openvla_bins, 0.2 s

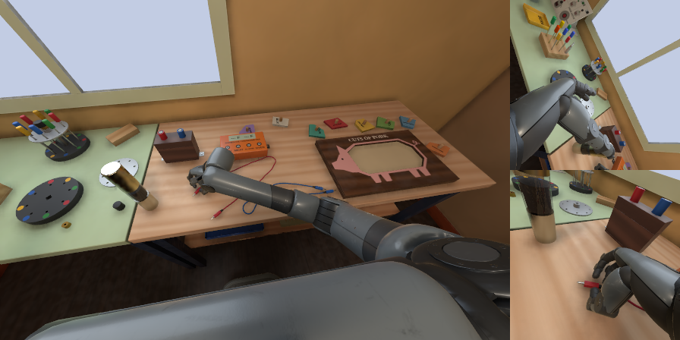R -223 77 678, -18 79 59, -68 -53 50, 8, tips 17 29 107, 25 64 109, 6 44 75, -13 40 67. L -551 53 263, 48 -58 65, 83 6 -56, 96, tips 17 13 122, 29 -106 124, 6 -107 125, -18 -107 121. Base. Head -9 53. Camera 601, 0 -60 -80

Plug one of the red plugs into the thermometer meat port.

128 132 134 128 129 127 23 128 128 128 128 128 128 128 128 128 128 128 128 128 128 128 128 128 128 255 128 128 128 128 128 128 128 128 128 128 128 128 128 128 128 128 128
